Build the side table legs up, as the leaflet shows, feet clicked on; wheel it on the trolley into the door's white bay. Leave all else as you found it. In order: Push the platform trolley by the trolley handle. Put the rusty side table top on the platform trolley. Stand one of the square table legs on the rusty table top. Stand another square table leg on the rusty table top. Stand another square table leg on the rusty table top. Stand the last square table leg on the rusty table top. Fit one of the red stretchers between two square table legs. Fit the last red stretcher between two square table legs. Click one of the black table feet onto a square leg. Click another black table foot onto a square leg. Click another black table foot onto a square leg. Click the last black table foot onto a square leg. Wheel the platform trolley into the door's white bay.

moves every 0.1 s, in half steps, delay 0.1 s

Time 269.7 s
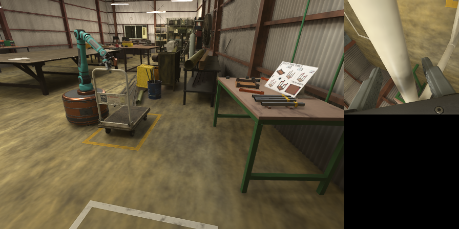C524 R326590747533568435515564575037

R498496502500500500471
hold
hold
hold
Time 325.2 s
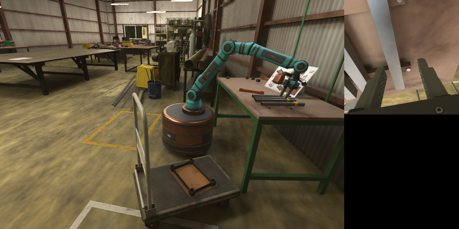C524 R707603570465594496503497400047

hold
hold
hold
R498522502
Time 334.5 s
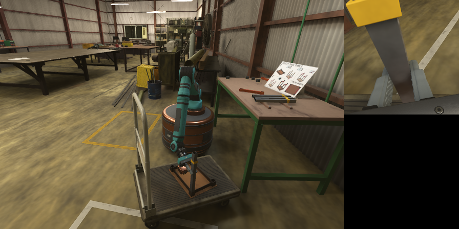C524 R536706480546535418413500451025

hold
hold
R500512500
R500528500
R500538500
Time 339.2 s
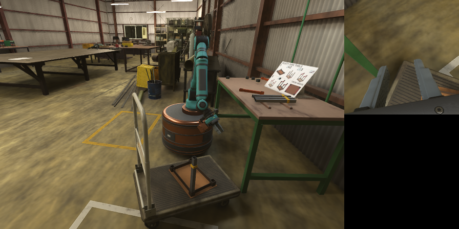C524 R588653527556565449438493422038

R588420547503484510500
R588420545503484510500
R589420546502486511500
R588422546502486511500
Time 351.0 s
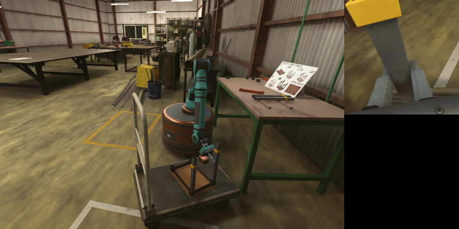C524 R578701503546534418413500451025

R497514501
R499512502
R499510502
R499510502
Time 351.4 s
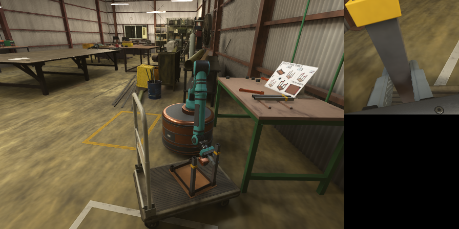C524 R578705503546535418413500451025

R499508502498500499500
R499502502
hold
hold
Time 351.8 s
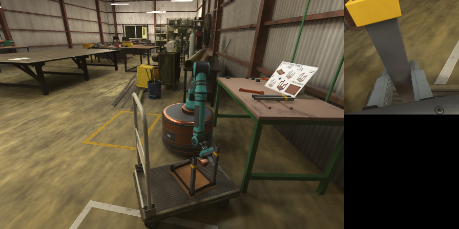C524 R578707503546534418413500451025

R500510500
R500526500
R500536500
R500532500
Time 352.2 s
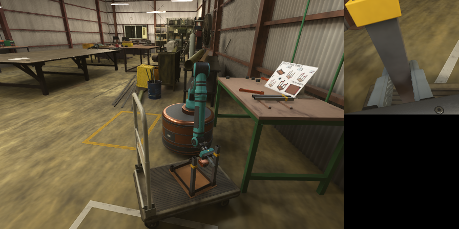C524 R578709503546534418413500451025

R500526500500500500500
R501522498502500501500
R501518498503500502500
R502524497
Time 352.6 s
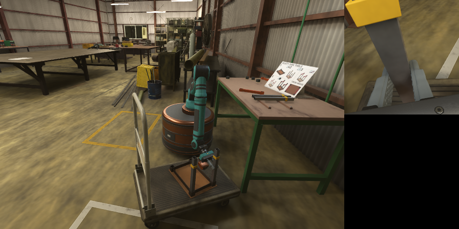C524 R578714503546534418413500451025

R502526497
hold
hold
R501516498
R501508498502500501500
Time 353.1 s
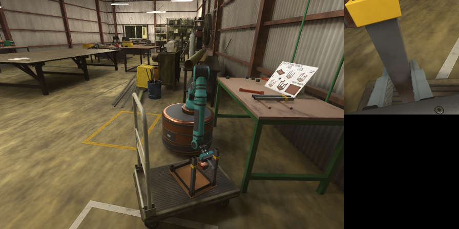C524 R578714503546534418413500451025

R500500500500500500500
R500492500498500499500
hold
hold
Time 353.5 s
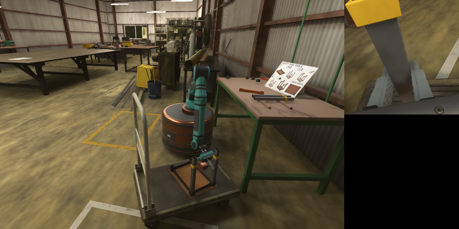C524 R578714503546534418413500451025

hold
R500494500500500500530
R500496500
hold
R498498503
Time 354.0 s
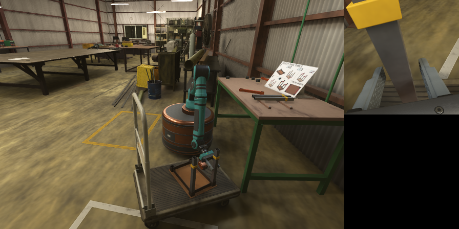C524 R578714503546534418413500451055

R488490521
R477480542500500500492
R464470565
R461460577
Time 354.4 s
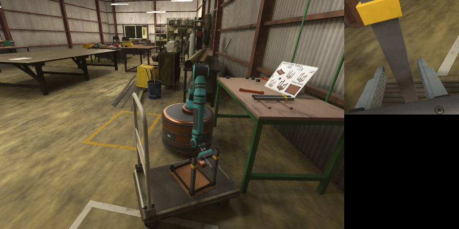C524 R575712507546534418413500451047

R485440581507492504500
R513420576514486508500
R541404565518480513500
R558400559518478513500
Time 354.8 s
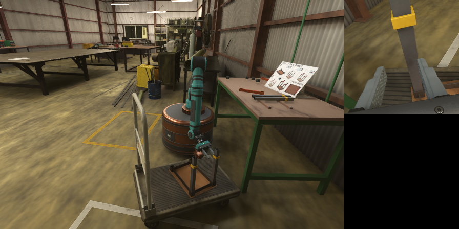C524 R575699523550542424416500445047

R565398554517478514500
R566396552515478513500
R567396551513478512500
R569396548511478512500
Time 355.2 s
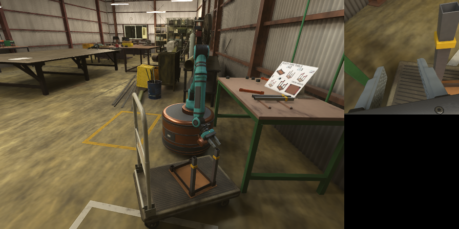C524 R585683531554552434423499436047

R570398547509478511500
R570396548507480510500
R568396548507480510500
R570396547505480509500
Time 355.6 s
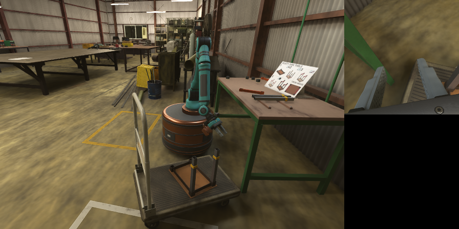C524 R598664540558559444432498427047

R570398548505480509500
R570400549502482509500
R568398548502482509500
R569400549502482509500
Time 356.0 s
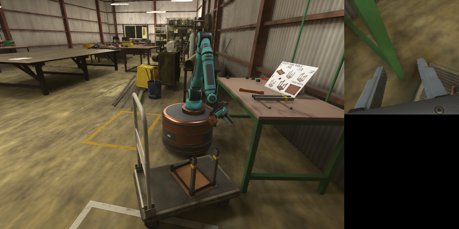C524 R611646549560564453441496419047

R571400548501482509500
R571402549501482509500
R573402549502482511500
R576408551503484512500
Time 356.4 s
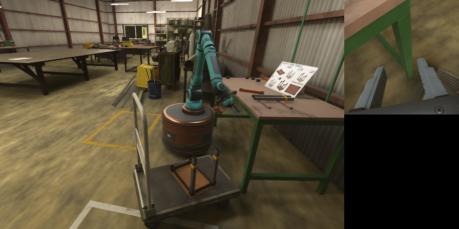C524 R624628557561569460451493413047

R582416551503484514500
R589422551504482516500
R594432552504482518500
R599440555505482522500
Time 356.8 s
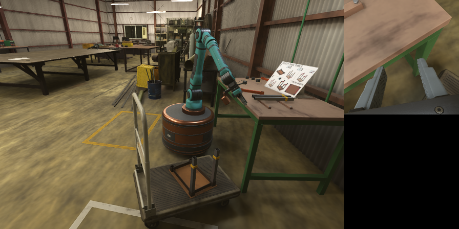C524 R640613566557575468461491408047

R604450553505482524500
R606458555507482525500
R607466555508482529500
R606470556510484533500
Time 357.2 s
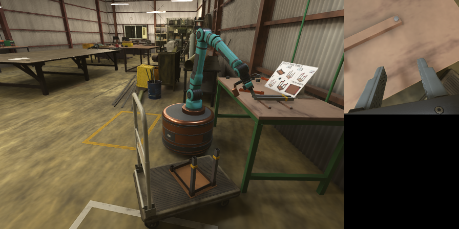C524 R661604577546586478475489404047

R605474553510486537500
R600480551511486539500
R596488550510488539500
R589494547509490541500
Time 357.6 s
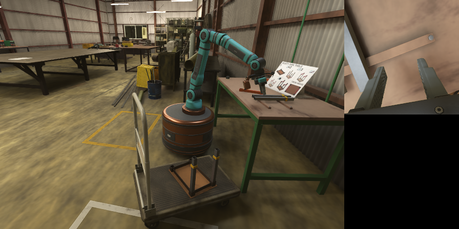C524 R678601586528595486484490402047

R584498546510492541500
R578502545511492543500
R575506542510492541500
R572510542510494541500
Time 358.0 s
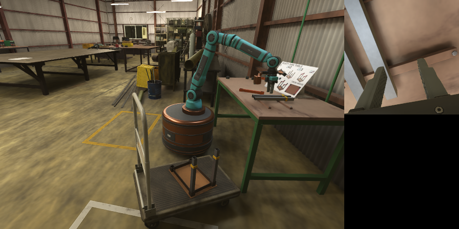C524 R694601594501600493492493401047

R571512543511494541500
R567512540511494541500
R556512535510496536500
R541510526507496528500
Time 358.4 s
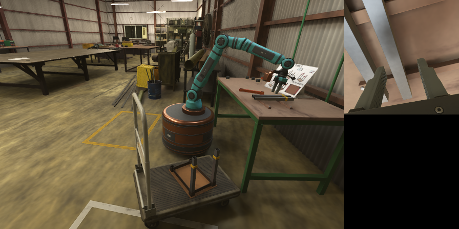C524 R707603601475597499497498400047

R523504517504498516500
hold
hold
hold
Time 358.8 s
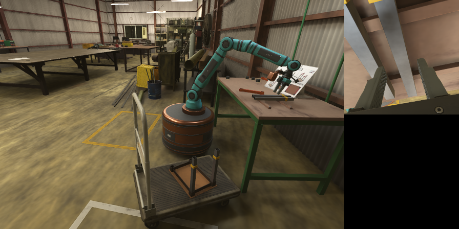C524 R711605604466594501498500400047

hold
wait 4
R496498502
hold
hold
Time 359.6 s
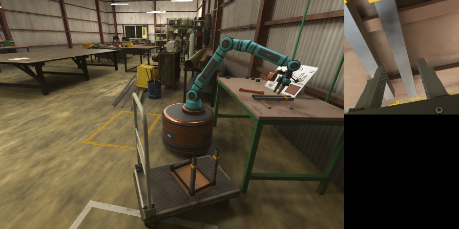C524 R711605604466594501498500400047

hold
R500520502
R500542502
R500554502
R500544502
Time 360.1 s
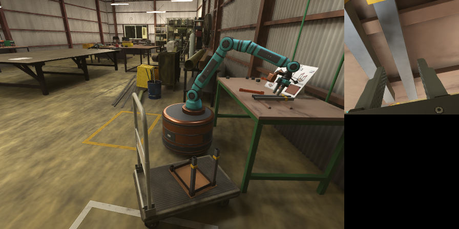C524 R711609604466594501498500400047

R498534502
R498526502
R498524502
R498522502
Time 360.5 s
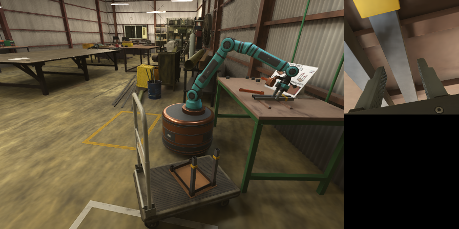C524 R711617604466594501498500400047

R498514502
hold
hold
R500496500500500500460
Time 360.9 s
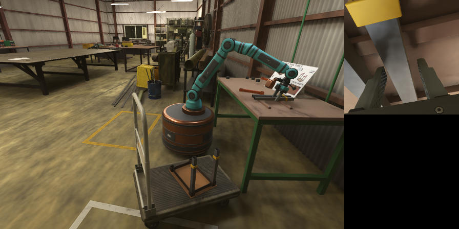C524 R711620604466594501498500400047

R500496500500500500460
R498498502500500500466
R498498502
hold
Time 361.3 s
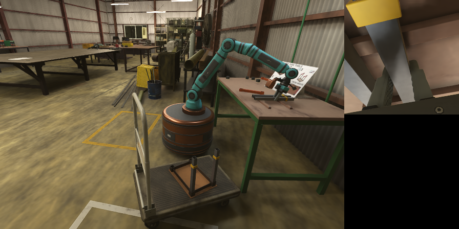C524 R711620604466594501498500400025

hold
R498494502
R498474502
R498450502
R498430502
R500426502
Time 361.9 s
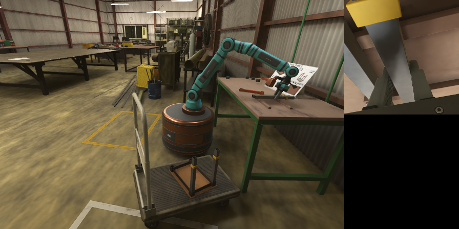C524 R711615604466594501498500400025

R500448500
R498472500
hold
hold
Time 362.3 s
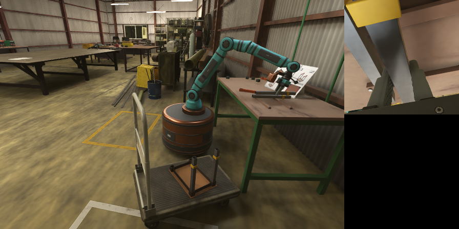C524 R711607604466594501498500400025

R500494502
hold
hold
hold
R500494502
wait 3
R470490493494500492500
R442482483490500484500
